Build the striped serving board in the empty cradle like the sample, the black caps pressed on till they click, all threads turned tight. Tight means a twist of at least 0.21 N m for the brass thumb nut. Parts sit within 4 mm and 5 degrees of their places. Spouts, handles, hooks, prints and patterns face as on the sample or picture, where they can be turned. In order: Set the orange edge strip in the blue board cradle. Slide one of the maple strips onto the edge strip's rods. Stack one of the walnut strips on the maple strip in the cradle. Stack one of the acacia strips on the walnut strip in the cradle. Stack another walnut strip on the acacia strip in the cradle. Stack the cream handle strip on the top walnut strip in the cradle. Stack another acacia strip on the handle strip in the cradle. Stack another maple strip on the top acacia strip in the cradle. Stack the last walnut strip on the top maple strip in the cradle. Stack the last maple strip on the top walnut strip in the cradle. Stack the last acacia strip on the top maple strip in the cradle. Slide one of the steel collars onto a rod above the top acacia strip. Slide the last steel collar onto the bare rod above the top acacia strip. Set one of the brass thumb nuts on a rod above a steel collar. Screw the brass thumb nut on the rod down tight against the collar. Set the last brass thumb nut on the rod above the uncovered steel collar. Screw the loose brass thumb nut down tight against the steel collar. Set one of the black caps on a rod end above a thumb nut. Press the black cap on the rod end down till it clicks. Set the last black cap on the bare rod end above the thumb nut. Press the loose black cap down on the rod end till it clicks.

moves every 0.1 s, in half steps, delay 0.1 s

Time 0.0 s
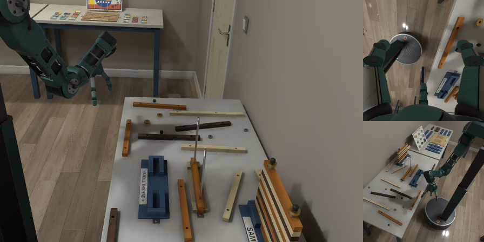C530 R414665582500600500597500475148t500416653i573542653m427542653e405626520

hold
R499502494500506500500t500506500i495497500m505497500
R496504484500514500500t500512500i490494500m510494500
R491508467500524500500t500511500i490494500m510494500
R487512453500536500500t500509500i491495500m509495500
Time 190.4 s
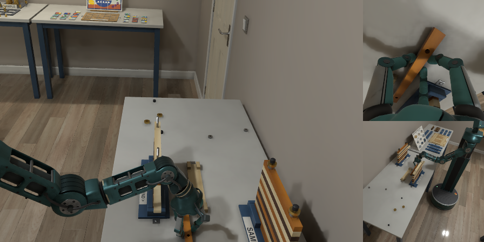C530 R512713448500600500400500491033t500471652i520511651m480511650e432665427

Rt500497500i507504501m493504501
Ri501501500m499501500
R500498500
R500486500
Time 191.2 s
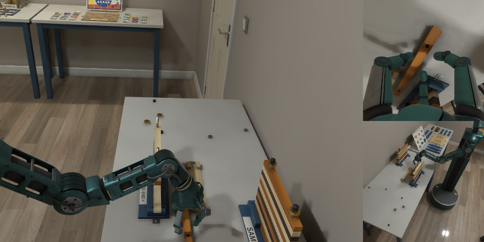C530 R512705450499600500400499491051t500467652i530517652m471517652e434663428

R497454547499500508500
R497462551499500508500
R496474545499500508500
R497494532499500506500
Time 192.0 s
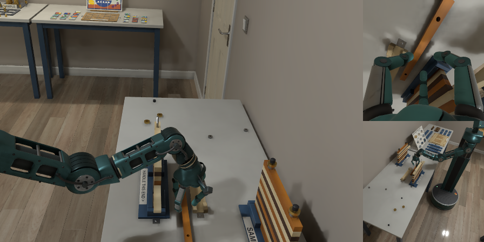C530 R511699463491600499401491491051t500467652i530517652m471517652e439653436

hold
hold
hold
R500512500
R502526500
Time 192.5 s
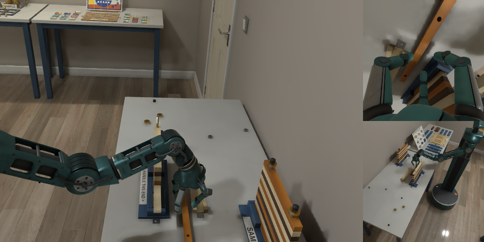C530 R511701463491600499401491491051t500467652i530517652m471517652e439653436

R502536498
R502540498
R500536500
R500526500
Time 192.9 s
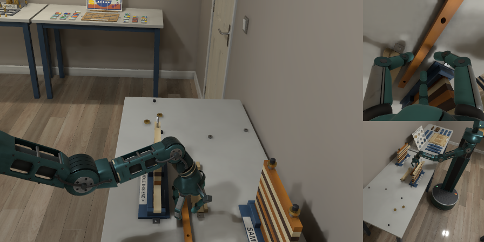C530 R512708463491600499401491491051t500467652i530517652m471517652e438654436

R500518500
R500514500
R500508500
hold
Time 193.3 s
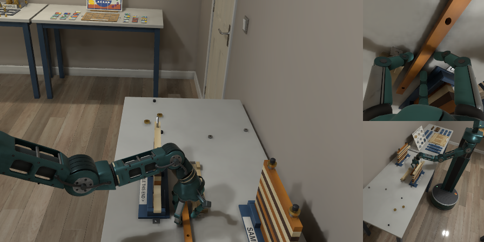C530 R512713463491600499401491491051t500467652i530517652m471517652e438654435

hold
Rt500502500i498499500m502499500
Rt500507500i493496500m507496500
Rt500511500i490494500m510494500
Rt500511500i490494500m510494500
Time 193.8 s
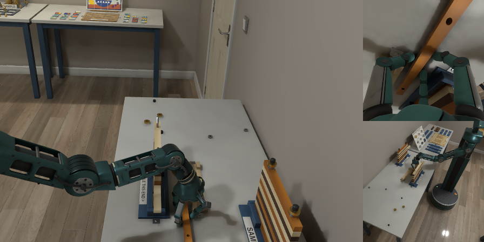C530 R512713463491600499401491491043t500471652i526515653m474515652e438654435

Rt500511501i490494500m510494500
Rt500501499i497498498m503498498
Rt500506496i490494494m509495494
Rt500513492i484491490m515491490
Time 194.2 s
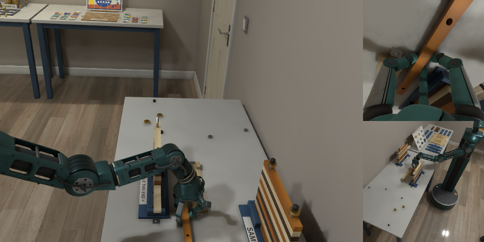C530 R512713463492600499401492491028t500475653i518510652m482510651e438654435

R500498502i487492492m513492492
R500482500t500518492i489493494m511493494
R500462502t500517493i488493494m512493494
R497436508
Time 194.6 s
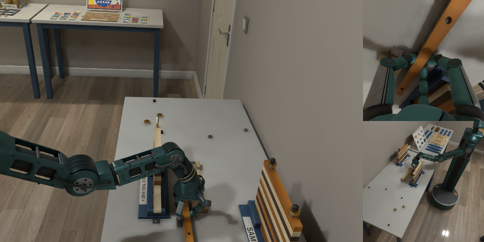C530 R512710463492600499401491491022t500475652i514508649m486508649e438654436

R492414517500498498500
R485398528500498496500
R480388538500498496500
R477384547500496496500
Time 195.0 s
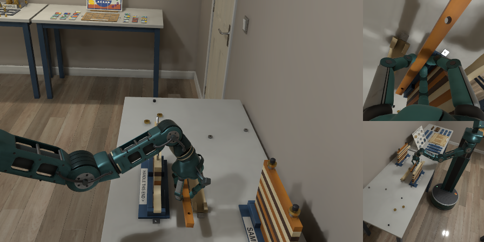C530 R509691467494600499401494490020t500474653i513507649m487507649e438652438

R475384549
R471386551500498498500
R467390552500500496500
R457396553500500496500
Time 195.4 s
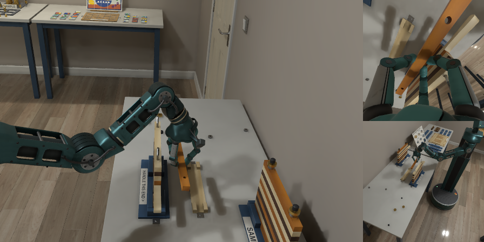C530 R504666478497600499401497488020t500474653i513507649m487507649e440643447

R447402556500502496500
R437420553501504494500
R431438549503506494500
R436458541501506494500
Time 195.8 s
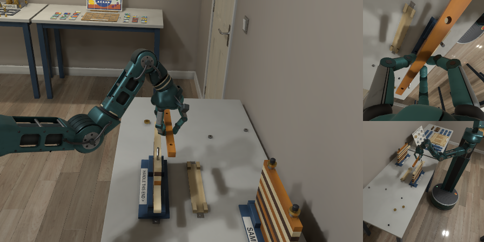C530 R492646490502600500400502490020t500474653i513507649m487507649e437635457

R447478532500504496500
R462504522500502498500i490493494m510493494
R477524512500502498500i490493494m510493494
R488530505i490493494m510493494
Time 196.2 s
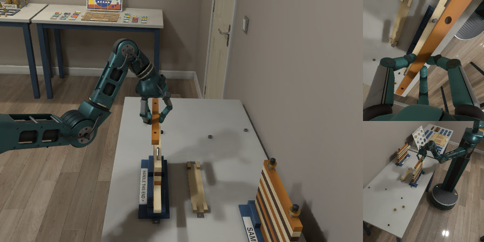C530 R481643497505600500400505493020t500474653i513507649m487507649e431635464

R496526502i490492494m510493494
R500514500i490492494m509493494
Ri490492494m509492494
R500500500i491492494m509492495
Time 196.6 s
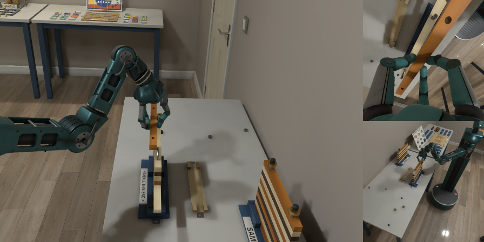C530 R480648497505600500400505494020t500474653i513507649m487507649e428640464

Ri491492494m509492495
Ri491492494m509492494
R504500500i491492494m509492494
R508502501i491492494m509492494
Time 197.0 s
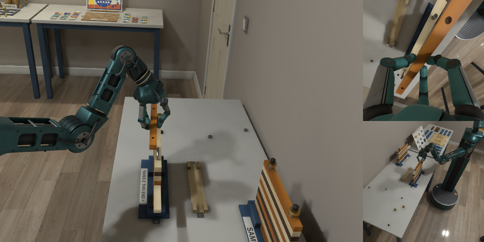C530 R480648497505600500400505494020t500474653i513507649m487507649e428640464

R510504501502500498500i491492494m509492494
R510504499i491492494m509492494
R510504499i491491494m509492494
R510504501i491491494m509492494
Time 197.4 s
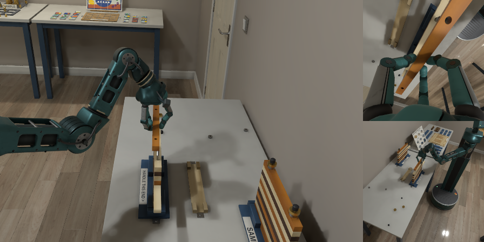C530 R483649497506600501400506494020t500474653i513507649m487507649e429640463

R508504501500498498500i491491494m509492494
R504508502i491491494m509491494
R502510500i491491494m509491494
R500510500i491491494m509491494
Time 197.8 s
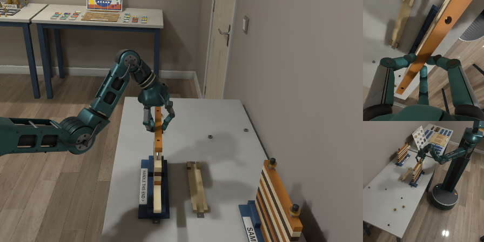C530 R484651498507600501401507493020t500474653i513507649m487507649e429640463

R500510500i492491494m509491494
R498510500i492491494m509491494
R498510500i492491494m508491494
R500510500i492491494m508491494
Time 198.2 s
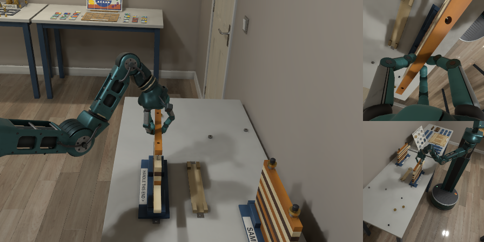C530 R484653498507600501400507493020t500474653i513507649m487507649e429642462

R500508500i492491494m508491494
Ri492490494m508491494
Ri492490494m508491494
Ri492490494m508490494
Ri492490494m508490494
R500502500i492490495m508490494
R500514500i492490495m508490494
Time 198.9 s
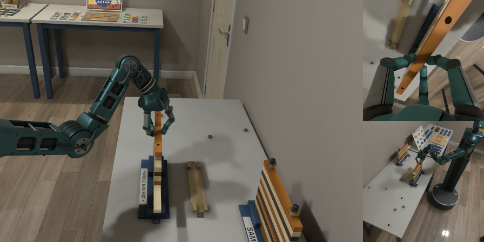C530 R484655498507600501401507493020t500474653i513507649m487507649e428643462

R500526500i492490494m508490494
R498532500i493490494m508490494
R500530500i493490494m508490494
R500524500i493490494m508490494
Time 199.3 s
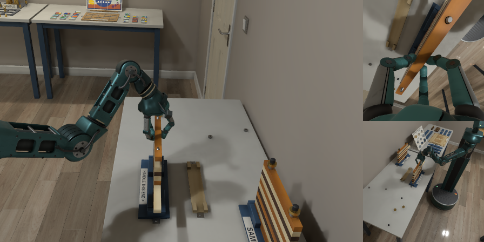C530 R484659498507600501400507493020t500474653i513507649m487507649e427646461

R500516500i493490494m507490494
R500508500i493490494m507490494
Ri493490495m507490495
Ri494490495m507490495
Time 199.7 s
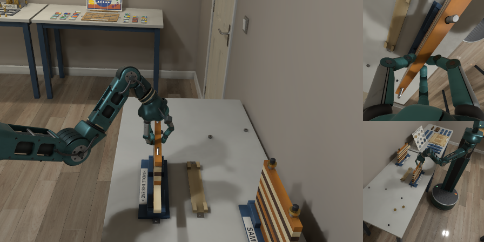C530 R484663498507600501401507493020t500474653i512507649m488507649e426648460

Ri494490495m507490495
Rt500517493i493492495m507492495
Rt500505499i503498501m497498501
Rt500481505i525511509m475511509
Rt500458504i541522508m459522508
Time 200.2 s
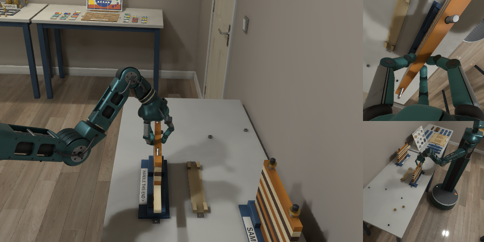C530 R484663498507600501401507493020t500474653i513507649m488507649e426648460

Rt500451500i547527503m452527503
Rt500464496i540523496m460523496
Rt500480495i526515494m474515494
Rt500493498
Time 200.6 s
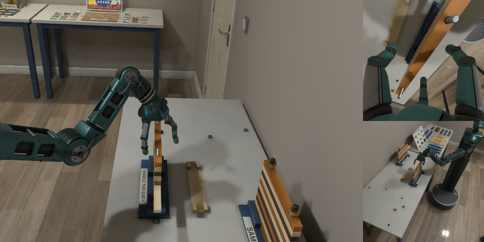C530 R484663498507600501401507493134t500423655i564537656m436537655e426648460

Rt500497499
Rt500498499
Rt500497499
hold
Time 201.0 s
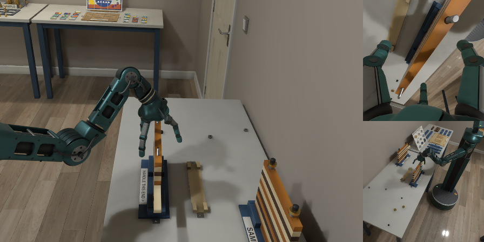C530 R484663498507600501401507493148t500418653i573542653m428542652e426648460

R498498500t500505500i498499500m503498500
R498484500t500512500i493496500m508496500
R500466500t500512500i490494500m511494500
R500448500t500509500i490494500m510494500
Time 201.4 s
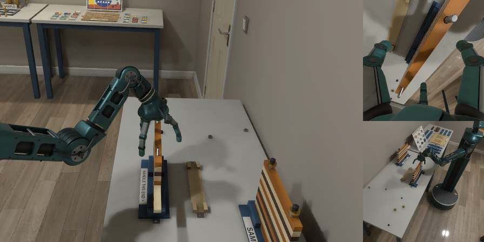C530 R484662498507600501401507493142t500422653i570540653m431540653e426648460

R498440500t500506500i490495500m510494500
R486450503500498502500t500505500i490494500m510494500
R471470509500496502500t500505500i490494500m510494500
R451494517500492502500t500506500i490494500m510494500
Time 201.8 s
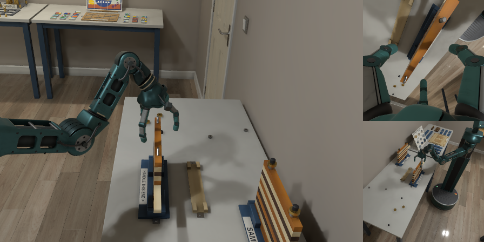C530 R483651498506600501401506492115t500432653i557533653m444532652e429641463

R434516523498488502500t500507500i490494500m510494500
R414534529498486502500t500508500i490494500m510494500
R401544534498484502500t500508500i490494499m510494497
R395550537498482504500t500509500i490494494m510494493
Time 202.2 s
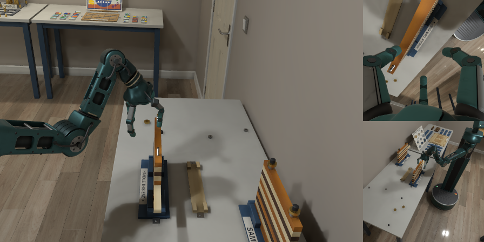C530 R469653503505600501401505484091t500440653i545526653m456525652e421646466

R395554537498480504500t500509499i490494489m510494488
R397556537498482504500t500509499i492495489m505497493
R397556537498482504500t500512493m504498493
R397556537500482502500t500512490i497498495m502499496
